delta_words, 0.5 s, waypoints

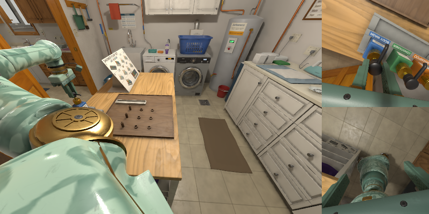R 352 224 22, 0 100 0, 57 0 -82, 110. L -487 315 507, -1 100 0, 10 0 -99, 25. Base. Head 55 39. Camera 484, 0 63 78, 100 0 0

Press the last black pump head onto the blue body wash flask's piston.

R left 2 up 1 away 3 tipaway 0 L left 1 down 15 away 2 tipaway 0 close 25 B500500500
